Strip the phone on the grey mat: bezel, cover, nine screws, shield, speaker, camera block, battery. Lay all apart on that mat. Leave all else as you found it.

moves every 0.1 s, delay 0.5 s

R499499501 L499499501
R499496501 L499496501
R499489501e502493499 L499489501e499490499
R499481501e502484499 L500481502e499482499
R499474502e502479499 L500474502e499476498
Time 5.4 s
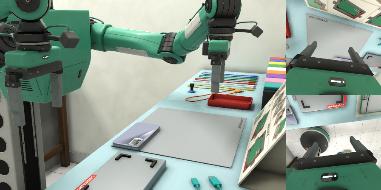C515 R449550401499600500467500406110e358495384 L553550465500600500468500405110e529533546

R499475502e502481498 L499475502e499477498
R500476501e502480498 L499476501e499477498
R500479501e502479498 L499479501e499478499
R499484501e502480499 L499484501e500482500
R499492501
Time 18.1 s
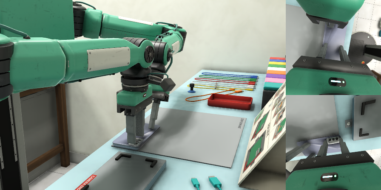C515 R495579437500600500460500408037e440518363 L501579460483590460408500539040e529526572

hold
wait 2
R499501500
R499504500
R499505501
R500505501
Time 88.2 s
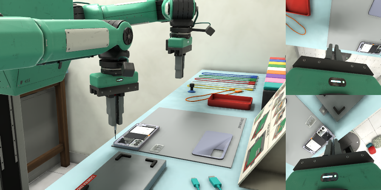C515 R483568437500600499412499452008e434510359 L531552506499600500461500408008e523497598

R498499501500561500500
R499499501500560500500
R499500501500560500500
R499500501500561500500
R499500501500561500500e502500502
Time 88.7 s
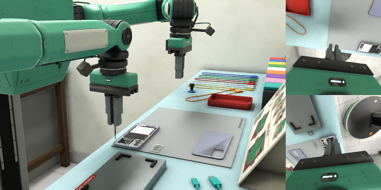C515 R482568436500600500411500546008e433511358 L531552506499600500461500408008e523498598

R500499501500560500500
R500499502500560500500
R500500501500561500500
R500499501500561500500e501501500
R500499500500561500500
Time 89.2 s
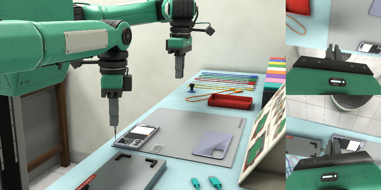C515 R482568437500600500500500600008e433512358 L531552506499600500461500408008e523498598

R500499501500557500500
R500499501500536500500
R499499500500514500500
R499499500
hold
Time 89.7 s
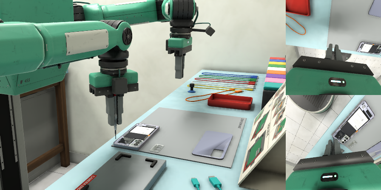C515 R482568437500600500593500537008e434512359 L531552506499600500461500408008e523497598

R499500500500500500500
hold
R499499500
hold
hold
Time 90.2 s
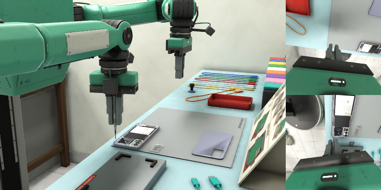C515 R483568437500600500599500484008e434513359 L531552506499600500461500408008e523498598

hold
R500502501
R500505501
R500506500
R499505500
R499505499
R498506499500496500500
R498506499500476500500e500500501
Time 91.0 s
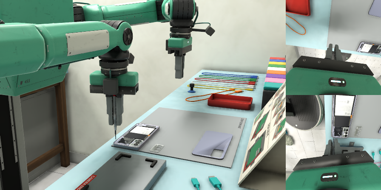C515 R483569438500600500599500483008e434513359 L531552506499600500461500408008e523498598

R498506500500454500500e500498500
R498506499500442500500e500500501
R498506499500439500500e499501499
R498506499499439500500
R498506499499439500500
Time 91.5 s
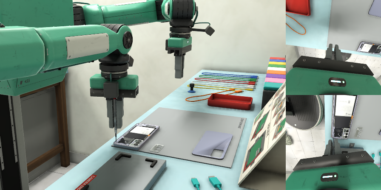C515 R483571437500600500599500485008e434514359 L531552506500600500461500408008e523498598

R499506499500439500500
R499506498500438500500e498499498
R499506498500438499500e498498499
R500506499500439499500e499498499
R500506499500439500500
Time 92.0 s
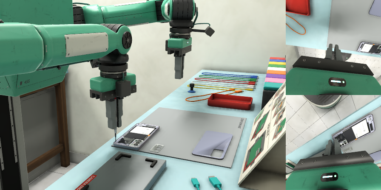C515 R482571437500600500561500579008e434512359 L531553506499600500461500408008e523498598

R500506499500439500500
R501506499500439500500
R501506500500438499500e499501499
R501506500501438499500e500500501
R500506500501439500500
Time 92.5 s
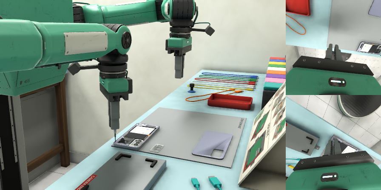C515 R482571437500600500459500591008e433511358 L530552506500600500461500408008e523498598

R500506501500439500500
R500506501500439500500e501501500
R500506501500439500500e502500501
R500506501500439500500e501501500
R500506501500438500500e501502501
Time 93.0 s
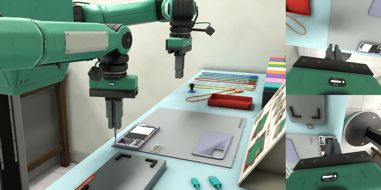C515 R482571436500600500400500505008e433510358 L531552506500600500461500408008e523497597

R499506501500438500500e501502501
R499506501500438500500e501502501
R499506501500439500500e501502501
R499506501500439501500e501502500
R499506501500443500500e502501502
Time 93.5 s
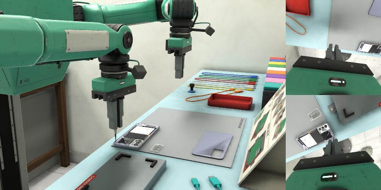C515 R483571437500600499448500414008e434508359 L531552506500600500461500408008e523497598

R498506501500463500500e502502502
R498506501500485500500
hold
hold
R499500501
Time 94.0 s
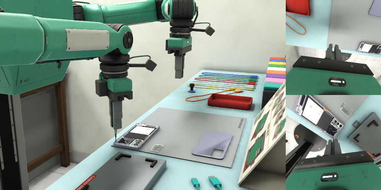C515 R483571437500600500543500410008e434508359 L531552506500600500461500408008e523497598

R499496501501503500500
R500495500501523500500
R499495500500546500500
R499497500500558500500
R499498499500560500500e500500500
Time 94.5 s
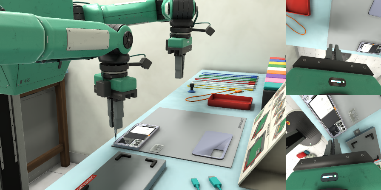C515 R483571437500600500569500428008e434507359 L531552506500600500461500408008e523497598

R499499499500560500500
R499498499500561500500e500498500
R498499499501561500500
R498498499501561500500
R498498500500560500500e501500501
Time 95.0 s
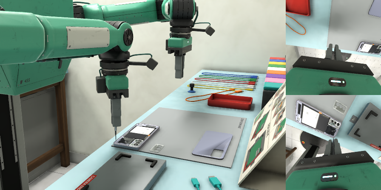C515 R483569437500600500512500401008e434507359 L531552506500600500461500408008e523497598

R498499500500560500500
R499499500500560500500
R498499500500561500500e501500501
R498499501500561500500
R498499501500561499500
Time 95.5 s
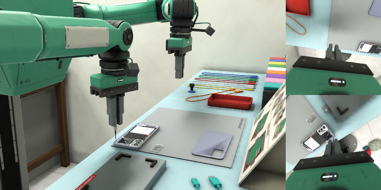C515 R483568437500600500418500443008e433507358 L531552506499600500461500408008e523498598

R498500501500560499500e500501500
R499500501500560500500
R499499501500561500500
R499499501500561500500e500500499
R499499501500560500500
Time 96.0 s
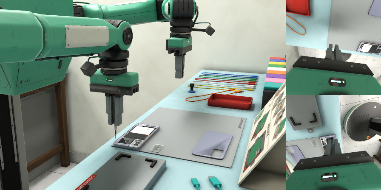C515 R482568437500600500411500546008e433507359 L531552506500600500461500408008e523497598

R499499501500560500500
R499499501500561500500
R500500501500561500500e501500500
R500500501500561500500
R500499501500561500500
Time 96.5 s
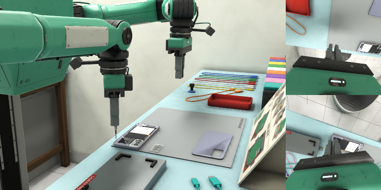C515 R482568437500600500500500600008e434507359 L531552506499600500461500408008e523497598

R500499501500561500500e500501499
R500499500500556500500
R500499500500536500500
R499499500500514500500
hold
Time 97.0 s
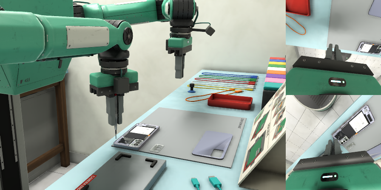C515 R483568437500600500583500556008e434507359 L531552506500600500461500408008e523497598

hold
R499500500500500499500
hold
hold
hold
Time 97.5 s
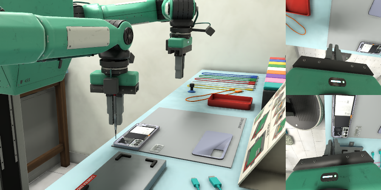C515 R483568437500600500599500484008e434508359 L531552506499600500461500408008e523497598

R500501500
R500504500
R499505500
R499505500
R498505500
R498505500500497500500
R498506500500477500500
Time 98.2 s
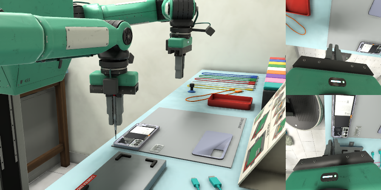C515 R483569437500600500599500484008e434508359 L531552506499600500461500408008e523497598

R498506500500454501500e501501500
R497506499500441501500e501500500
R497506499500439501500
R498506499499439500500
R498506499499439500500e501501501
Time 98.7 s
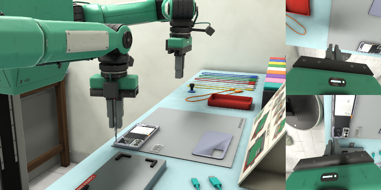C515 R483571437501600500599499485008e434509359 L531552506500600500461500408008e523497598

R498506498500438500500e500500501
R498506498500438500500e500500501
R499506498499439500500e501501501
R499506498499439500500e500501499
R500505498500439500500e499502499
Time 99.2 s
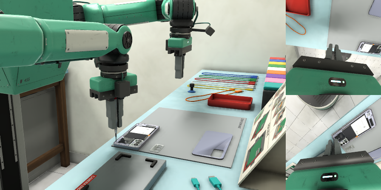C515 R482571437500600500570500572008e434508359 L531552506500600500461500408008e523497598

R500506498500439500500e500501500
R500506499499439500500e501503500
R500506499499438500500e501502500
R500506499500438500500e501502501
R500506499500439500500e501502501
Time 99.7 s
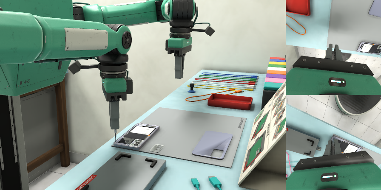C515 R482570437500600500468500595008e434507359 L531552506499600500461500408008e523498598

R500506499500439500500e501502501
R500506500500439500500e500502499
R500506500500439500500e500502499
R500506500500439499500e501502501
R500506501500438500500e502504501
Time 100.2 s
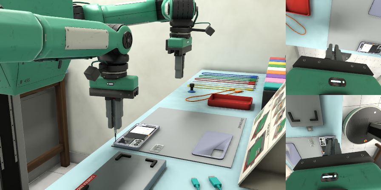C515 R482571436500600500401500516008e434506359 L531552506500600500461500408008e523497598

R500506501499438500500e503503502
R499506501500439500500e501502500
R499506501500439500500e500502499
R499506501500439500500e501502500
R499506501500442500500e501502500
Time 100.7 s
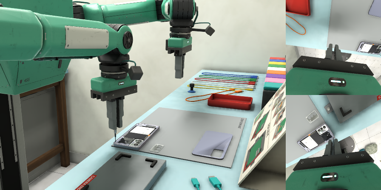C515 R483571436500600500431500427008e434505359 L531552506500600500461500408008e523497598

R499506501500462500500e500503499
hold
hold
R499506500
R499505500
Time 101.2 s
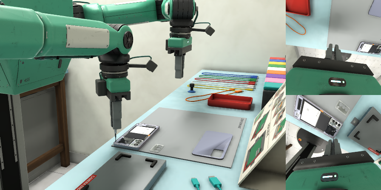C515 R483570437500600500542500409008e434504359 L531552506500600500461500408008e523497598

R499500500
R499495501500504500500
R500494500500524500500
R499495500500546500500
R499498499501558500500e499499500
R499499499501561500500
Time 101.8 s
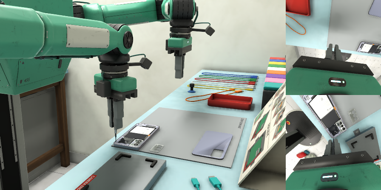C515 R483570437500600500570500428008e434504359 L531552506500600500461500408008e523497598

R499498499500562500500
R499498500500561500500
R498498500500561500500e500499500
R498499500500561500500
R498498500500562500500
